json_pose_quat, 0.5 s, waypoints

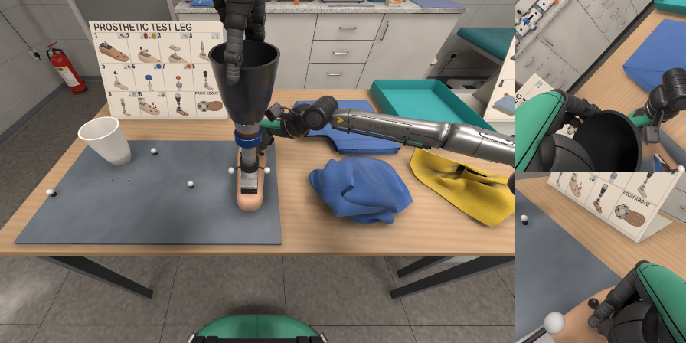R 544 17 859, -21 42 -88, 87 49 2, 0, tips 9 51 120, 17 48 124, 6 44 74, -10 40 66, -22 39 59. L 451 16 1148, 0 -1 -100, -97 24 0, 96, tips 14 10 124, 21 -103 125, 4 -105 125, -12 -104 121, -28 -103 103. Base. Head 0 42. Camera 146 0 1267, 64 0 -77, 0 -100 0
{"right": {"position": [0.544, 0.017, 0.859], "rotation": [0.204, -0.487, -0.839, -0.132], "gripper": 0.000, "thumb": [0.009, 0.051, 0.120], "index": [0.017, 0.048, 0.124], "middle": [0.006, 0.044, 0.074], "ring": [-0.010, 0.040, 0.066], "little": [-0.022, 0.039, 0.059]}, "left": {"position": [0.451, 0.016, 1.148], "rotation": [0.004, 0.615, -0.788, 0.002], "gripper": 0.096, "thumb": [0.014, 0.010, 0.124], "index": [0.021, -0.103, 0.125], "middle": [0.004, -0.105, 0.125], "ring": [-0.012, -0.104, 0.121], "little": [-0.028, -0.103, 0.103]}, "base": [0.000, 0.000, 0.000], "head": [0.000, 0.732]}

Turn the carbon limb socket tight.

{"right": {"position": [0.541, 0.015, 0.845], "rotation": [0.207, -0.489, -0.838, -0.123], "thumb": [0.015, 0.043, 0.124], "index": [0.016, 0.050, 0.125], "middle": [0.006, 0.043, 0.073], "ring": [-0.010, 0.041, 0.065], "little": [-0.021, 0.039, 0.059]}, "left": {"position": [0.454, 0.016, 1.147], "rotation": [-0.001, 0.761, -0.648, 0.000], "gripper": 0.082, "thumb": [0.015, 0.003, 0.125], "index": [0.021, -0.101, 0.126], "middle": [0.004, -0.102, 0.125], "ring": [-0.012, -0.099, 0.122], "little": [-0.028, -0.099, 0.106]}}
